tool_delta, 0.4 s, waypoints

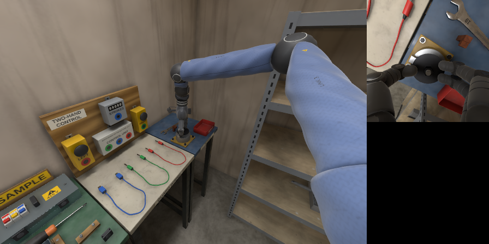R -6 512 729, 1 100 0, 10 0 99, 43, tips 0 -34 159, 15 31 160, -15 33 160. Base. Head -13 31. Camera 583, 0 52 85, 100 0 0

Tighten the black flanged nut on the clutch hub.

R498501487501500496529t500485514i500524518m500517518 B500500500 E501499
